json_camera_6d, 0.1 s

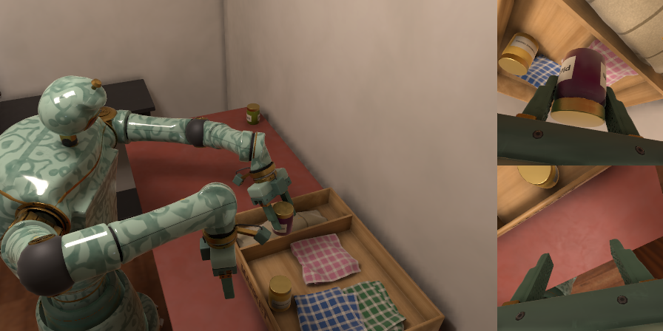R -44 242 883, 8 81 58, 9 58 -81, 74. L 92 138 1066, 40 88 24, 64 -46 62, 56. Base. Camera 906, -1 -80 -60
{"right": {"position": [-0.044, 0.242, 0.883], "rotation": [0.992, -0.119, 0.031, 0.094, 0.575, -0.812], "gripper": 0.074}, "left": {"position": [0.092, 0.138, 1.066], "rotation": [-0.655, 0.092, 0.750, 0.641, -0.459, 0.615], "gripper": 0.056}, "base": [0.000, 0.000, 0.000]}

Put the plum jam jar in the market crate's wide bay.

{"right": {"position": [-0.045, 0.241, 0.883], "rotation": [0.992, -0.119, 0.031, 0.094, 0.576, -0.812], "gripper": 0.074}, "left": {"position": [0.094, 0.159, 1.039], "rotation": [-0.614, 0.073, 0.786, 0.689, -0.435, 0.579], "gripper": 0.048}, "base": [0.000, 0.000, 0.000]}
